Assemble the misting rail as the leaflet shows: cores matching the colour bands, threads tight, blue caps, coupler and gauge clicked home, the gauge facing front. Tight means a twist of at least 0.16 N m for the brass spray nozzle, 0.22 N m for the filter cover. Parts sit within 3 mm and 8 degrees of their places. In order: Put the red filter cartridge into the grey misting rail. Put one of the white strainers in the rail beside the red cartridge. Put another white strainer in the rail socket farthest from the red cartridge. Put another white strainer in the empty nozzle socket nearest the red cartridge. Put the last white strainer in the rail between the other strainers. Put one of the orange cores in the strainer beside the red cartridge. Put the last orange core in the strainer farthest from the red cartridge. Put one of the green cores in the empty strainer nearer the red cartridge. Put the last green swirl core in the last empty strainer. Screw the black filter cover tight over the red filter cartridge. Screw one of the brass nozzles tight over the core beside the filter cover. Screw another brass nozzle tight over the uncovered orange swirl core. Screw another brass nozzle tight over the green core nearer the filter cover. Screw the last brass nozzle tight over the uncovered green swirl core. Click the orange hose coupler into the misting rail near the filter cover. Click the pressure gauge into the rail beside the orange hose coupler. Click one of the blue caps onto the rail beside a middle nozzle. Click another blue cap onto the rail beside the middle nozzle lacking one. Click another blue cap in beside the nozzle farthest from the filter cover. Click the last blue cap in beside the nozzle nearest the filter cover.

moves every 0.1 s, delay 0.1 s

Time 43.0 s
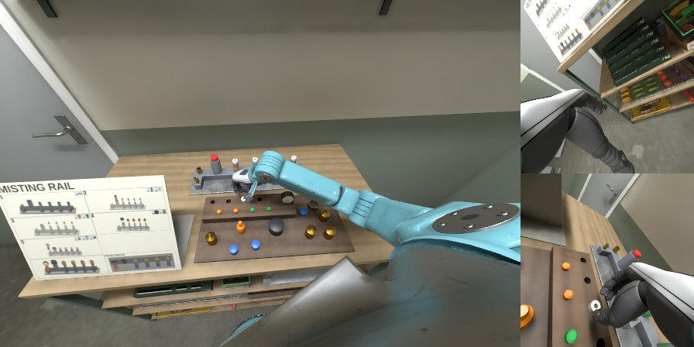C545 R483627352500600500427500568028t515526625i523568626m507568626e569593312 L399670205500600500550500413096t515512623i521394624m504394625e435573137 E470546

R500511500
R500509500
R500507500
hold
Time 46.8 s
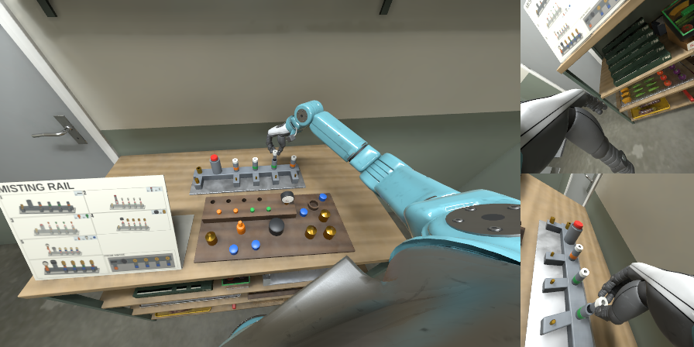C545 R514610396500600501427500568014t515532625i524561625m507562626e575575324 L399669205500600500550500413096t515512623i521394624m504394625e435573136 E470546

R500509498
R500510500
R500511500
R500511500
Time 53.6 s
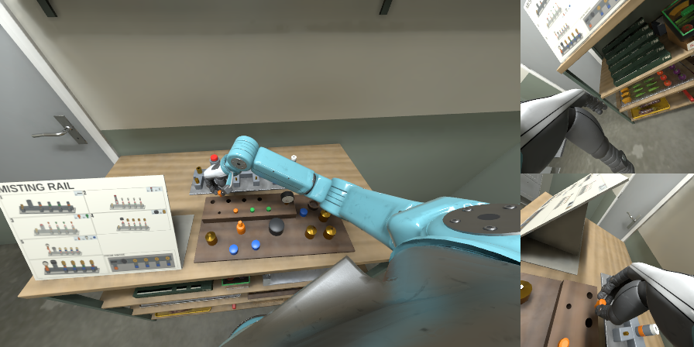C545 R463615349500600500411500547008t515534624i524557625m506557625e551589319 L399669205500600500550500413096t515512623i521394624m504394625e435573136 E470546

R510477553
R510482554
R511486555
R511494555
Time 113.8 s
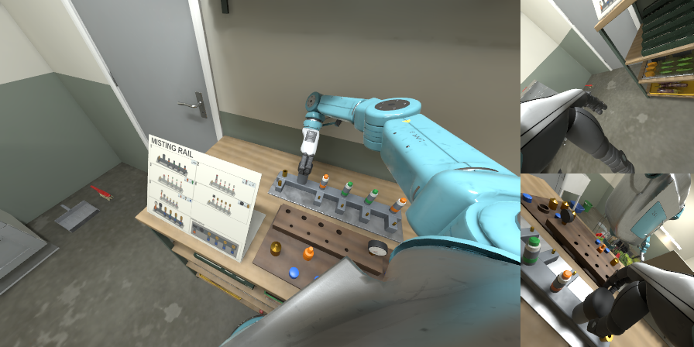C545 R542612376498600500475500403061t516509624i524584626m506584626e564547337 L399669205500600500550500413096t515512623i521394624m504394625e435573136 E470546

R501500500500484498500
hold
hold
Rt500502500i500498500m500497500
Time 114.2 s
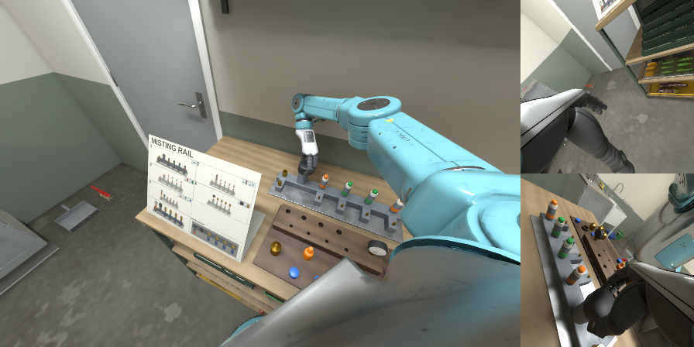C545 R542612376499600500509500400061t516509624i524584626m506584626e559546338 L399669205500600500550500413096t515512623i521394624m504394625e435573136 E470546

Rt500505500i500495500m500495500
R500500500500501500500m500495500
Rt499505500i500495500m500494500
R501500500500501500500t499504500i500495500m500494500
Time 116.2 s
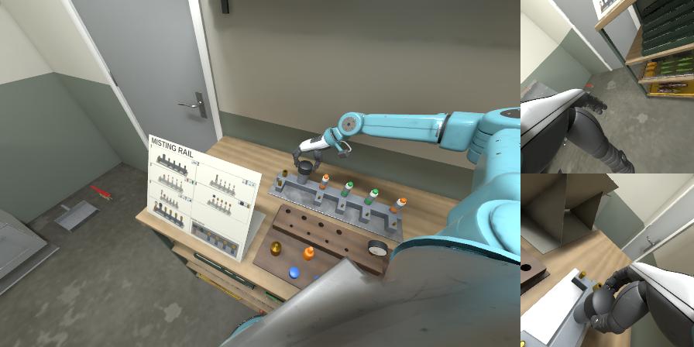C545 R542613376500600499414501551046t515516624i524576626m507577625e607540314 L399669205500600500550500413096t515512623i521394624m504394625e435573136 E470546

R500500499500533499500
R500500499500533499500t504526494
R500500499501536499500
R500500499501540500500
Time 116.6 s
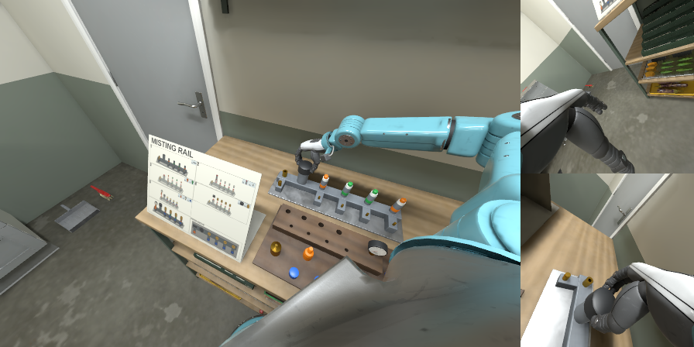C545 R542613376500600499442501581045t514516624i524576626m507577625e608540312 L399669205500600500550500413096t515512623i521394624m504394625e435573136 E470546

R500500499501544500500
R500500500500550499500e475500525
R499500500500556499500
R499500500500559499500e457500534
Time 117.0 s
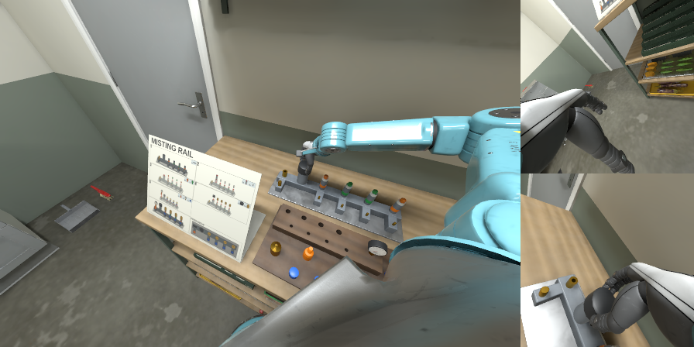C545 R542613376499600500507501600046t516516624i524577626m507577625e602541318 L399669205500600500550500413096t515512623i521394624m504394625e435573136 E470546

R499500500500559499500
R499500500500559499500
R499500500500559499500e455506522
R499500500500559499500
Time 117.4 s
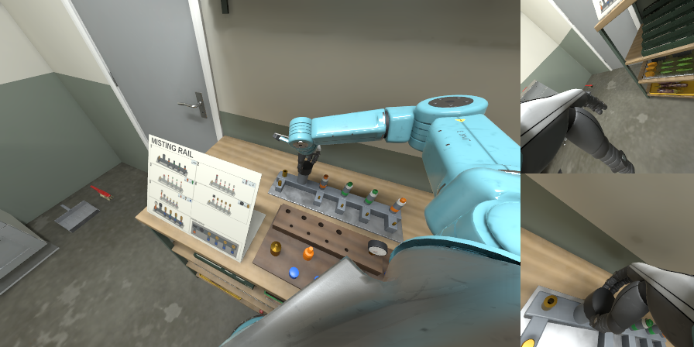C545 R542613376499600500580501560045t515516624i524576626m507576625e585542330 L399669205500600500550500413096t515512623i521394624m504394625e435573136 E470546

R499500500500559499500
R500500500500559500500
R500500500500553500500e470503508
R499500500499532500500
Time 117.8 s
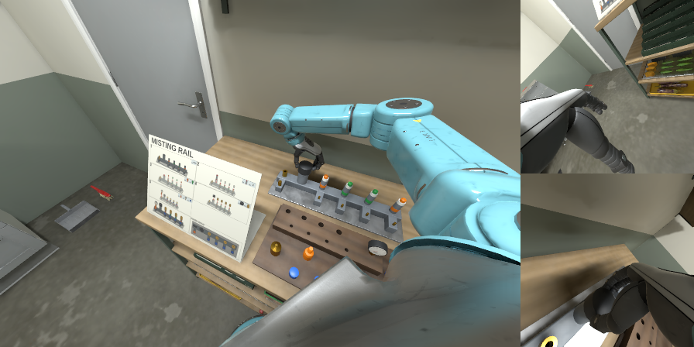C545 R542613376500600500598500479045t515516624i524576626m507576625e570546336 L399669205500600500550500413096t515512623i521394624m504394625e435573136 E470546

R499499501500512500500
hold
hold
Rt502519497i499490499m499490498
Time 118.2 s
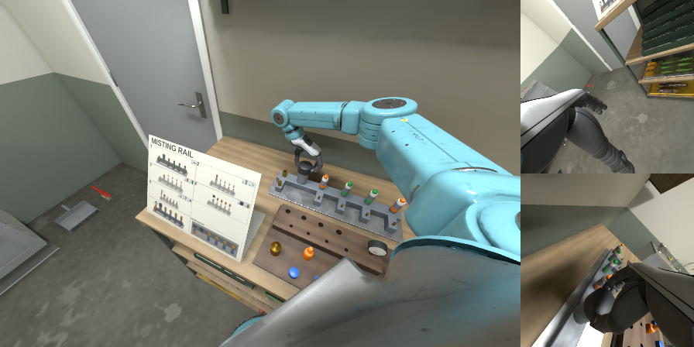C545 R542613376500600500588500452045t515516624i524576626m507576625e565546337 L399669205500600500550500413096t515512623i521394624m504394625e435573136 E470546

R500500500500499500500t501506500i500497500m500497500
Rt500499500i500501500m500501500
R500500500500499500500t500499500i500501500
R500500501500497500500t500499500i500502500m500502500
R500500501500490500500t500498500i500502500m500502500
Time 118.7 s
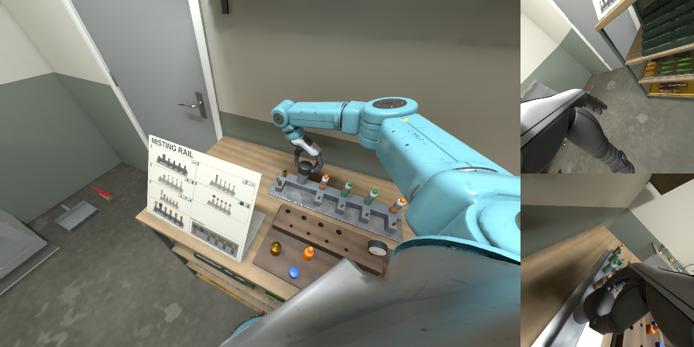C545 R542613376500600500588500453050t515513624i524578626m506578626e565546337 L399669205500600500550500413096t515512623i521394624m504394625e435573136 E470546

R500500500500471500500t500494500i500506500m500506500
R500500500500452500500t500495500m500507500e524489495
R500500500500443500500t500497500m500504500
R500500499500441500500
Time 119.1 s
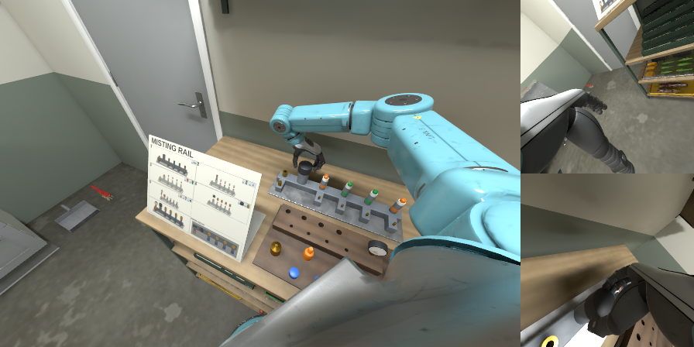C545 R542613376500600500600500501060t515509625i524584626m506584626e570544336 L399669205500600500550500413096t515512623i521394624m504394625e435573136 E470546

R500500499500440500500e540492484
R500500499500440500500
R500500500500441501500
R500501499499441501500
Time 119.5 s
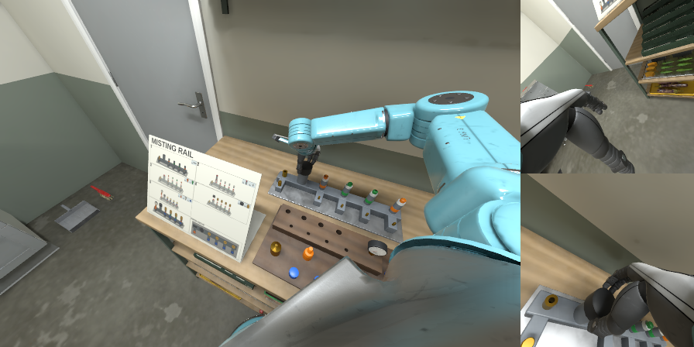C545 R542613376500600500563500578061t515509625i524584626m506585626e587540330 L399670205500600500550500413096t515512623i521394624m504394625e435573137 E470546

R500500500500440500500
R500499500500442500500
R501499500500450501500
R501500501500458501500
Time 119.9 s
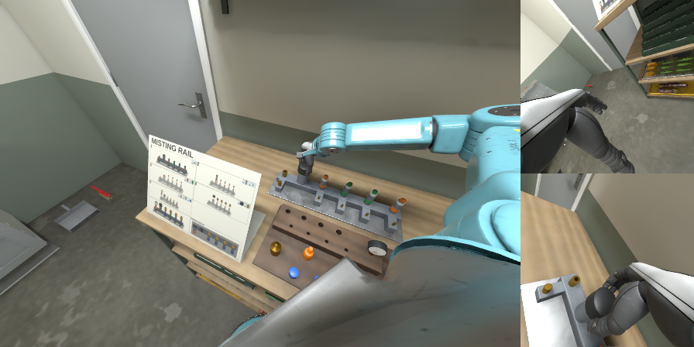C545 R542613375501600500484501599061t515509625i524584626m506585626e604540317 L399670205500600500550500413096t515512623i521394624m504394625e434573137 E470546

R501500501500462501500
R501500502500464501500
R501499502500467501500
R501499502500468501500
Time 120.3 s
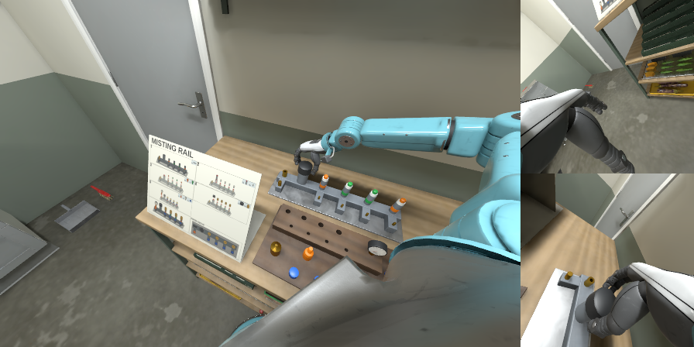C545 R542613375501600500439501579061t515509625i524584626m506585626e608540312 L399670205500600500550500413096t515512623i521394624m504394625e435573137 E470546

R500500501500467500500
R500501500500465500500
R500500500500463500500
R499499500500461500500
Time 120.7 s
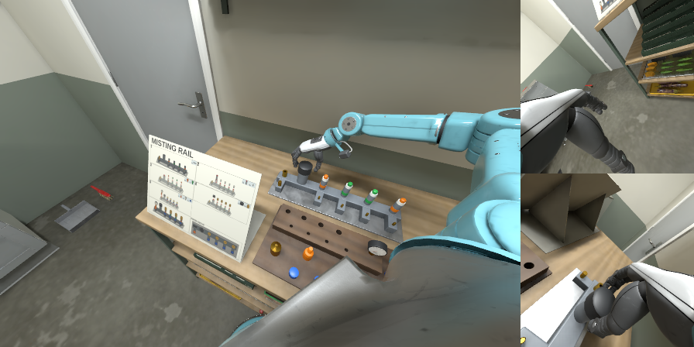C545 R542613376501600500407500536061t515509625i524584626m506585626e606541315 L399670205500600500550500413096t515512623i521394624m504394625e435573136 E470546

R499500500500454500500
R499501500500446500500
R499500500500441500500
R499500500499439500500e440508532
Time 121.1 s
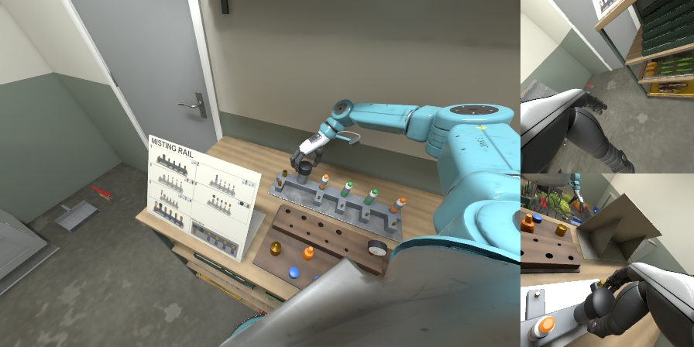C545 R542613376500600501405500468061t515509625i524584626m506585626e594544324 L399670205500600500550500413096t515512623i521394624m504394625e435573136 E470546

R500500500500439499500
R500500500500440499500e436503522
R500500500500440498500
R500499501501442498500
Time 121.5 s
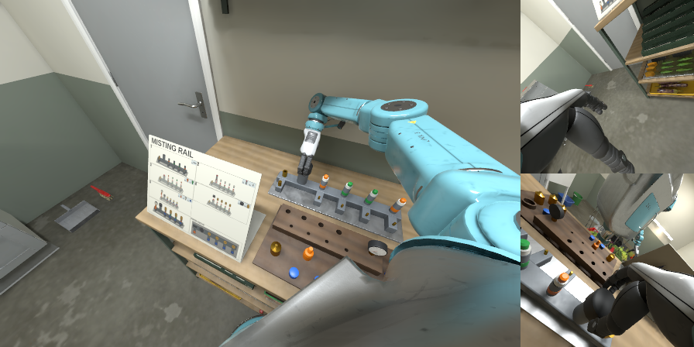C545 R542613376498600500464499407061t515509625i524584626m506585626e570547336 L399669205500600500550500413096t515512623i521394624m504394625e435573136 E470546

R501499501500461498500
R501500501500484498500
hold
hold
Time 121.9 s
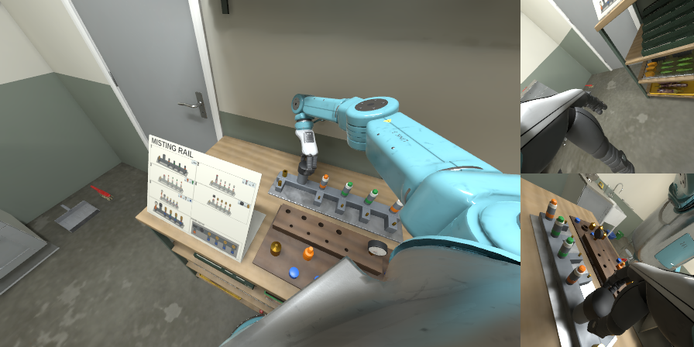C545 R542613376499600499509500400061t515509625i524584626m506585626e558547338 L399669205500600500550500413096t515512623i521394624m504394625e435573136 E470546

Rt500503500i500499500m500497500
Rt500505500i500496500m500495500
Rt500506500m500495500
R501500500500501500500m500494500
Rt500504500i500495500m500494500
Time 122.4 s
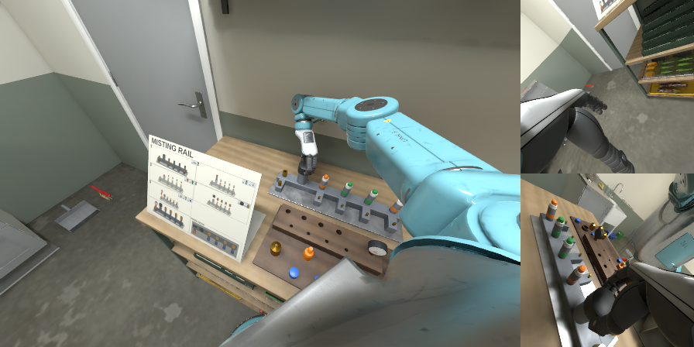C545 R542613376500600500509500400053t515513625i524581626m506580626e558547338 L399669205500600500550500413096t515512623i521394624m504394625e435573136 E470546

R500500500500503500500t500499500i500495500m500494500
R500500500500511500500i500494500m500499500
R500500500501522500500t500501500i500498499m500498499
R500500501501538500500t501512499i499494499m500493498e525497496
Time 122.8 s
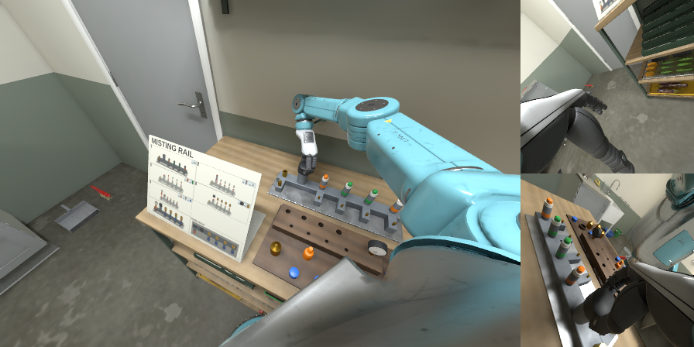C545 R542613376500600500502500400050t515512625i524577626m506577626e559547338 L399670205500600500550500413096t515512623i521394624m504394625e435573137 E470546

R500500501500551500500t502523496i498489498m500487496
R500500501500559501500t502530493i498485497m499484495
R500500501500561501500t502528493e563493478
R500500500500561501500t501528493i498483497m499482495
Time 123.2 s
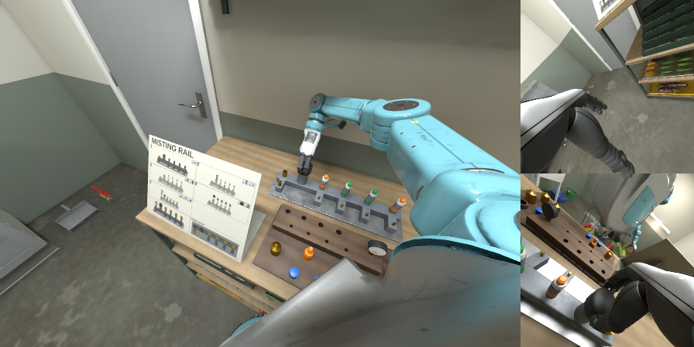C545 R542613376501600500439501420045t516516624i524576625m507577625e574546334 L399670205500600500550500413096t515512623i521394624m504394625e435573137 E470546

R500500500500560501500
R500499501501557501500
R501500501501553500500t502529493m500483495
R501500501501547500500
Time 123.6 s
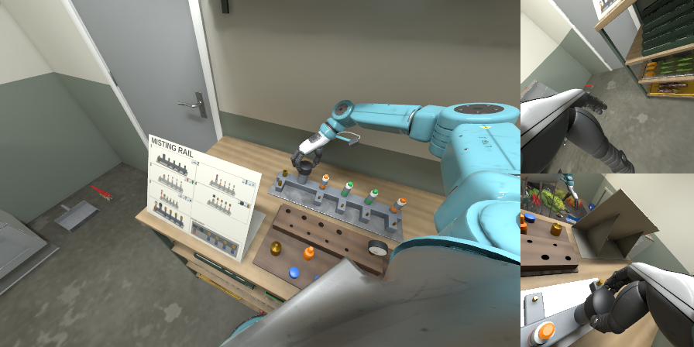C545 R542613376501600500400501493045t515516624i524575626m506576625e598543322 L399669205500600500550500413096t515512623i521394624m504394625e435573136 E470546

R501500500500540501500
R502500500500535501500
R501500500500533500500
R501500499501532500500
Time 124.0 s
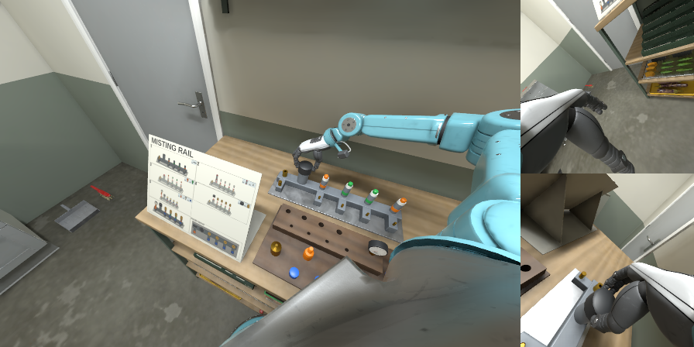C545 R542613376500600499414501551045t515516624i525575626m506576625e607541314 L399669205500600500550500413096t515512623i521394624m504394625e435573136 E470546

R501500499501532500500
R501500499500532500500
R501500499500535499500e496498506
R501500499500541499500
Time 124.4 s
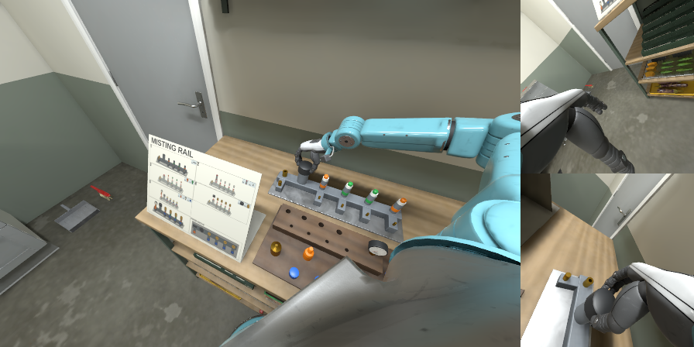C546 R542613376500600500446500584045t515516624i525575626m507577626e608541312 L399669205500600500550500413096t515512623i521394624m504394625e435573136 E470546

R501500499500546500500
R501500499500552500500
R501500499500557499500e465501531
R500500499500560499500
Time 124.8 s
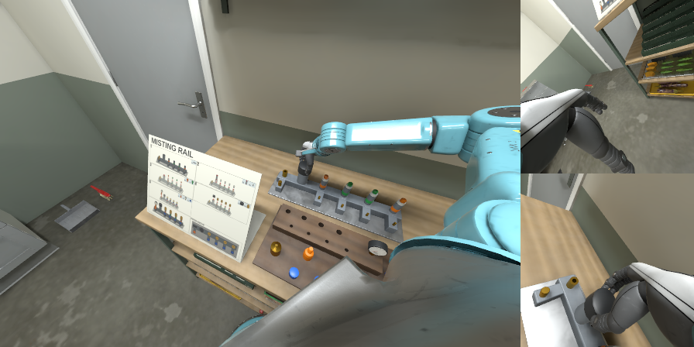C546 R542613376499600499508501600045t515516624i525575626m507576626e602541318 L399669205500600500550500413096t515512623i521394624m504394625e435573136 E470546

R500500499500560499500e452502532
R500500499500560499500
R500499499499560498500
R500499498499552499500
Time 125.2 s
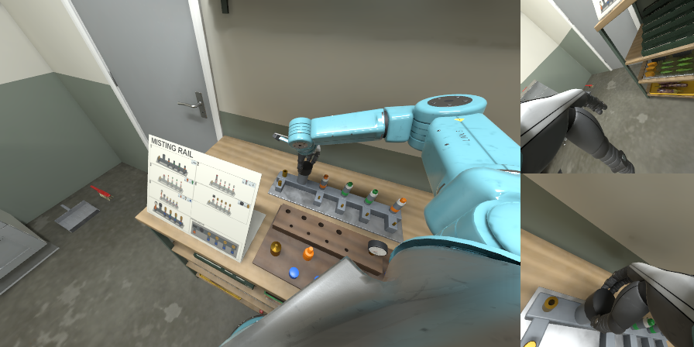C546 R542613376499600501581501559045t512516624i525575626m507577626e584542330 L399669205500600500550500413096t515512623i521394624m504394625e435573136 E470546

R500499497499540499500t509529493i497486497e474504509
R500499496499525499500
R500499495t520528494m497480494
Rt522528494
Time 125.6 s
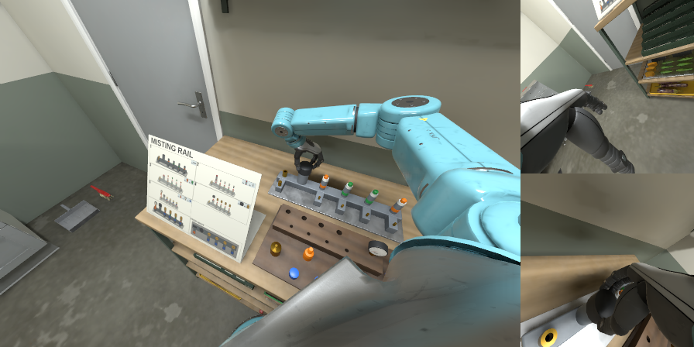C546 R542613377500600501600500506043t502518623i528573626m508578626e573544334 L399669205500600500550500413096t515512623i521394624m504394625e435573136 E470546

Rt523528494i494486496
Rt516527494i496486496m499485495
Rt507512499i498493499m499493499
Rt498500500i501500500m500501500
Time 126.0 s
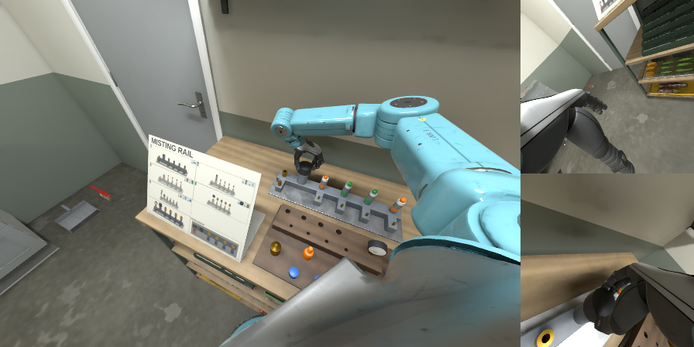C545 R542613376501600500600499505043t507517624i526575625m507576625e573545335 L399669205500600500550500413096t515512623i521394624m504394625e435573136 E470546

Rt499499500i500501500m500501500
Rt499498500i500501500m500502500
Rt500498500i500502500m500502500
Rt500496500i500503500m500504500
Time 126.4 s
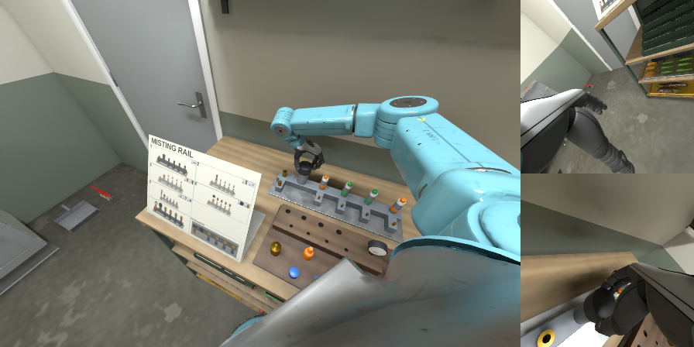C545 R542613376500600500600500503047t505515624i527577626m507578626e572545335 L399669205500600500550500413096t515512623i521394624m504394625e435573136 E470546

R500492500t505493500i499510499m500509499
R500482500t507495500i497508499m500507499
R498477495500494500500t508497501i497505500m500503500
R495478489500485500500i498500500m499499500
